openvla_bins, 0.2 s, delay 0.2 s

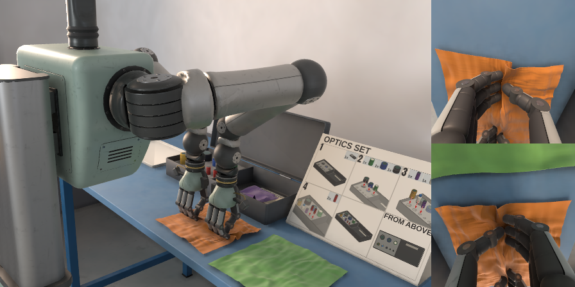R 26 254 1293, -3 96 29, -76 17 -63, 0, tips 0 -7 141, 23 8 144, 0 10 145, -23 9 144. L -67 219 1399, -3 96 29, 76 -17 63, 1, tips 0 7 141, 23 -10 144, 0 -11 145, -23 -9 145. Base. Camera 647, 2 -95 -30

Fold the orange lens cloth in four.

128 128 128 128 128 128 0 128 129 128 128 127 128 128 126 128 128 127 127 128 128 128 128 128 128 0 128 128 128 128 129 128 128 130 128 128 129 128 128 128 128
